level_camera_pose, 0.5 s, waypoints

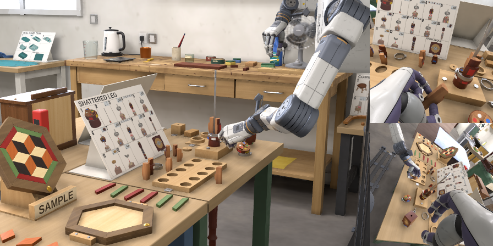R 381 216 2190, 0 100 0, -72 0 -69, 30, tips 14 26 125, 21 78 126, 4 63 126, -10 43 56, -22 42 51. L 180 518 1879, 1 72 70, 100 0 -1, 11, tips 18 -28 106, 18 -63 108, 6 -44 67, -10 -41 60, -21 -40 54. Base. Camera 587, 0 23 97, 100 0 0
R595554797500600500428500431030t500500500i500500500m500500500r500500500l500500500 L545630720501572570600500499011t500500500i500500500m500500500r500500500l500500500 B500500500

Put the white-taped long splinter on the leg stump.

L534617717520525595598500479000t500498498i501505498m500500498r500499498l500499499
